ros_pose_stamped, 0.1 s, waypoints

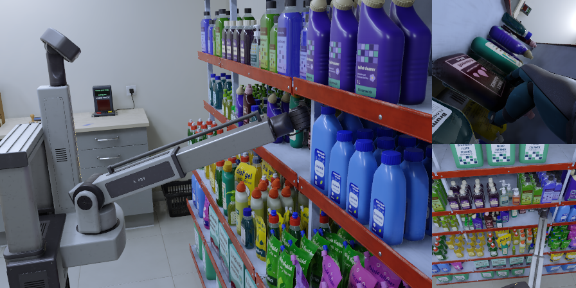R 905 -74 469, 93 34 -14, -34 94 0, 77, tips 18 4 123, 21 96 121, 4 96 123, -12 95 119, -28 91 103. Base. Camera 167 -1565 832, 21 94 -27, 97 -23 -4
pose: {position: {x: 0.9052, y: -0.0744, z: 0.4691}, orientation: {x: -0.130, y: 0.744, z: 0.115, w: 0.645}}
gripper: {position: 0.0774}
thumb: {thumb_x: 0.0183, thumb_y: 0.0037, thumb_z: 0.1227}
index: {index_x: 0.0213, index_y: 0.0963, index_z: 0.1212}
middle: {middle_x: 0.0042, middle_y: 0.0958, middle_z: 0.1229}
ring: {ring_x: -0.0123, ring_y: 0.0952, ring_z: 0.1195}
little: {little_x: -0.0280, little_y: 0.0912, little_z: 0.1031}
base: {forward: 0.0000, left: 0.0000, turn_left: 0.000}

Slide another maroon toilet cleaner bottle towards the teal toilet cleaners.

pose: {position: {x: 0.8640, y: -0.0749, z: 0.4791}, orientation: {x: -0.130, y: 0.744, z: 0.116, w: 0.646}}
gripper: {position: 0.0634}
thumb: {thumb_x: 0.0136, thumb_y: 0.0376, thumb_z: 0.1167}
index: {index_x: 0.0202, index_y: 0.0762, index_z: 0.1233}
middle: {middle_x: 0.0041, middle_y: 0.0842, middle_z: 0.1228}
ring: {ring_x: -0.0114, ring_y: 0.0901, ring_z: 0.1202}
little: {little_x: -0.0281, little_y: 0.0912, little_z: 0.1031}
base: {forward: 0.0002, left: 0.0001, turn_left: 0.000}
